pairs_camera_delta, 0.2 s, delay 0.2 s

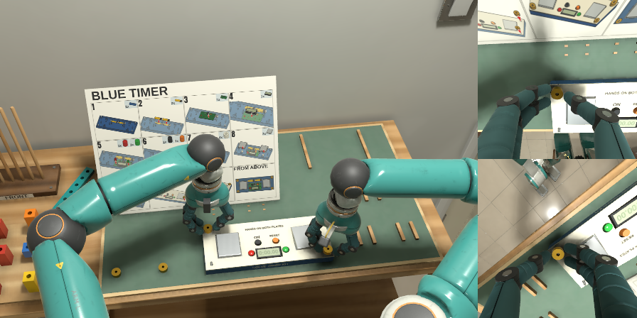R 194 189 1081, -3 66 75, -89 -36 28, 20, tips 0 -19 146, 12 18 147, -12 18 147. L -68 147 1116, -3 67 74, 100 0 4, 19, tips 0 18 146, 12 -18 147, -12 -17 147. Base. Camera 985, 1 -67 -74

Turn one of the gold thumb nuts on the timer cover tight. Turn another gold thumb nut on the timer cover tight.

R: position x=+0 y=-1 z=+1 rotation rx=+0.3 ry=-36.2 rz=-40.3 grip=-1 thumb thumb_x=+0 thumb_y=+0 thumb_z=+0 index index_x=+0 index_y=+0 index_z=+0 middle middle_x=+0 middle_y=+1 middle_z=+0 | L: position x=-1 y=-2 z=+2 rotation rx=+0.5 ry=-36.1 rz=-39.8 grip=+1 thumb thumb_x=+0 thumb_y=+0 thumb_z=+0 index index_x=+0 index_y=+0 index_z=+0 middle middle_x=+0 middle_y=+1 middle_z=+0 | base forward=+0 left=+0 turn_left=+0.0
